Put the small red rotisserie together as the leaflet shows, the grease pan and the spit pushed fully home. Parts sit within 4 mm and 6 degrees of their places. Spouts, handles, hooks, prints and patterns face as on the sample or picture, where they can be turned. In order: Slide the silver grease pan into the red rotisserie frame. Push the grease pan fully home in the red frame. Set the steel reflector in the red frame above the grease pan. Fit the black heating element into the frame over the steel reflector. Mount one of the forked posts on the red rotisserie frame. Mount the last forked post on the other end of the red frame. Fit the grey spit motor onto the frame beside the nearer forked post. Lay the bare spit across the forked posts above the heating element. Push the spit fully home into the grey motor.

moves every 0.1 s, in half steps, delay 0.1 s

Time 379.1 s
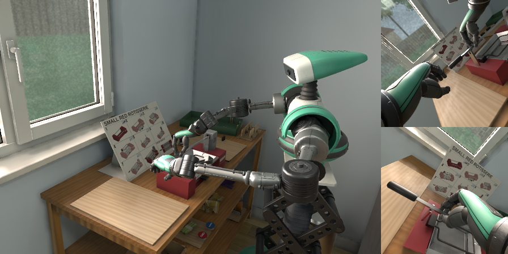C521 R496648545486599494416491553003t514536624i523554625m506555625r490543556l478542551e570610607 L483646487475590535553543427026t515461625i521420626m504420625r488419622l472417609e582602419

R500498500
hold
R500504502
R500508502
R500512502
R500512500502502500500
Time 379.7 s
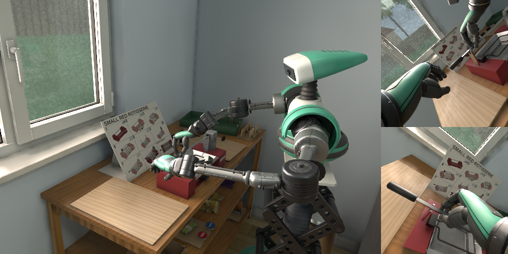C521 R495649545486599494415491553003t514536624i523554625m506555625r490543556l478542551e570611607 L483646487475590535553543427026t515461625i521420626m504420625r488419622l472417609e582602419

R500512502
R502510500502500500500
hold
hold
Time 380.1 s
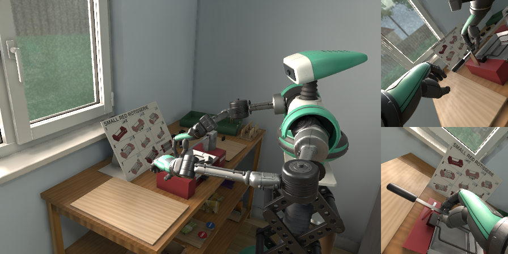C521 R495652545486599496416490553003t514537624i523554625m506555624r490543556l478542551e570612606 L483646487475590535553543427026t515461625i521420626m504420625r488419622l472417609e582602419

R500502502t503518493i498491496m500493497
hold
Rt502513495i498493497m500495498 Lt500510500i500511500m500511500r500511500l500512500
R500502500t500504499i500498499m500498499 Lt500520499i500506500m500505500r500506500l500506500
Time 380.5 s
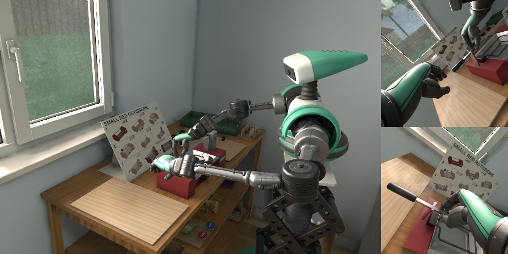C521 R495652545486599496416490553003t514537624i523554625m506555625r490543556l478542551e570612606 L483646487475590535553543427026t515461625i521420626m504420625r488419622l472417609e582602419

Rt500499500i500501500m499500500 Lt500523499i500497500m500497500r500497500l500497500
Rt500499500m499501500 Lt500522499i500488500m500487500r500488500l501490500
Rt500498500i500502500m500502500 Lm500490500
Rt500498500i500502500m500503500
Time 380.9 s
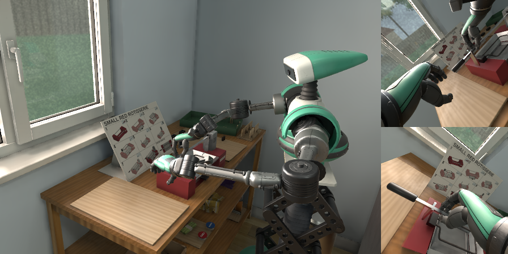C521 R495652545486599496416490553006t514535624i523556625m505556625r490543556l478542551e570612606 L483646487475590535553543427055t515487624i521418626m504417625r488417622l473416609e582602419

Rt500494500i500507500m500506500r500499501l500499501 Ll500497500
Rt500490500i500511500m500511500r500497503
Rt501493500i500510500r500498506l501498505 Ll499498500
Rt501496500l501499504
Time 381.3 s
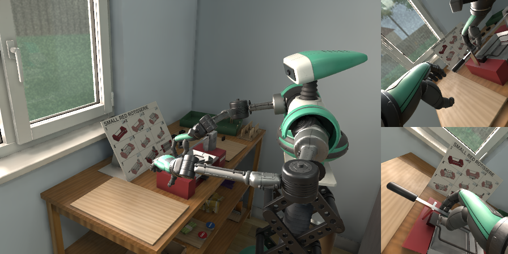C521 R495652545486599496416491553019t514529624i523563625m506563625r490541557l478541552e570612606 L483646487475590535553543427062t515492624i521415626m504415625r488415622l473412609e582602419

Rr500500503
Rr500500502l500500502
Rr500500502
R500498500r500500502l500500502
R500496500r500500502l500500502
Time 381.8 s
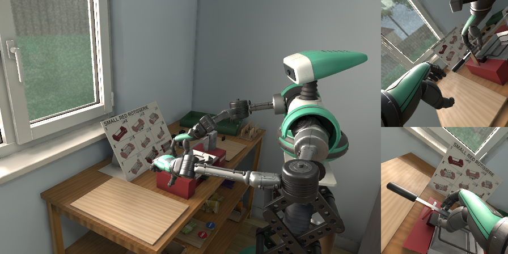C521 R495652545486599496416490553029t515525624i523569625m506568625r490540564l478540557e570612606 L483646487475590535553543427062t515492624i521415626m504415625r488415622l472412609e582602419

R500492502500498500500r500500502 L498498502500498498500
R502484502502494498500l500500501 L497496504497496494500
R503458506503488496500l501500501e498472512 L495494511496492484500
R503432512505482493500e497458521 L492492515493488477500
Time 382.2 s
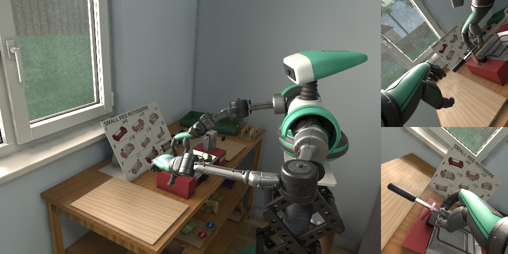C521 R496648546488599496413491549029t515525624i523569625m506568625r490540566l478540559e570610608 L483645488479592533558539428062t515492624i521415626m504415625r488415622l472412609e580602420

R514422531505474493500 L486492520492482471500
R527430553507468491500 L483498522492480469500
R535446572509468491500 L483502524494480467500
R540464582509468491500 L485504526496480466500
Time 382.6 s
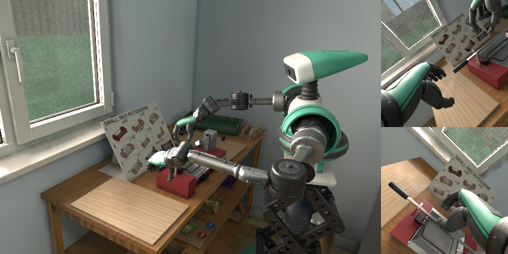C521 R500634554493600499406493532029t515525624i523569625m506568625r490540566l479540559e571604616 L481645492494596528572523434062t515492624i521415626m504415625r488415622l472412609e575604424

R543478587509468493500 L487506524498480466500
R545486589511468493500e554490590 L487506524500480468500
R547490589511468493500e559490583 L487506522502480468500
R545492589511468495500e564492577 L487506522504480467500
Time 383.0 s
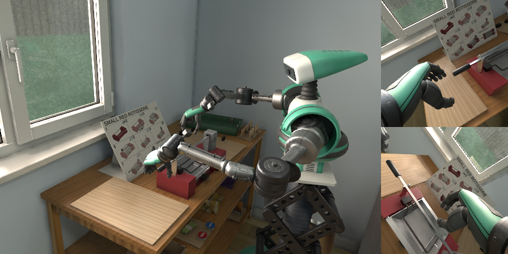C521 R509630572497600506400496509029t515525624i523569625m506568625r490540566l479540559e580602635 L479646497515595529584503446062t515492624i521415626m504415625r488415622l472412609e566607430

R545496589511468495500e572496574 L489508522504480467500
R547498589511470495500e579496571 L489510524506480467500
R547502589511470495500e582496562 L491510523508480467500
R547504589512468497500e588494556 L491510523510482469500
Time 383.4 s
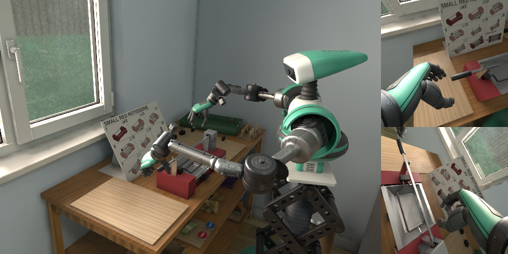C521 R520630594498599515401500483029t515525624i523569625m506568625r490540566l479540559e600601654 L477649503535586538590481460062t515492624i521415626m504415625r488415622l472412609e557609440

R547506587512468497500 L493510521510482469500
R547506587512468499500 L495510521512480468500
R547510589512468499500 L495510521514480470500
R547516589512468501500 L497512523517480472500
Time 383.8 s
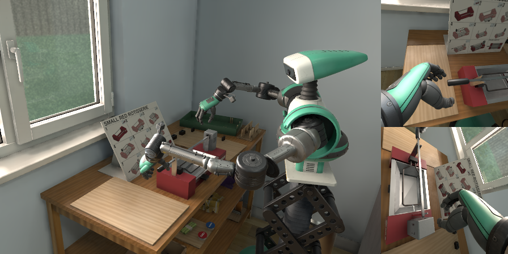C521 R530631613494597523408504460029t515525624i523569625m506568625r490540566l479540559e621599663 L476650508547572551588464470062t515492624i521415626m504415625r488415622l472412609e553611446

R547522587510468501500 L497512523517480472500
R547530585510468501500 L498512520519480471500
R542542579512468502500 L501512522521480473500
R539556570512468502500 L503512522521480475500
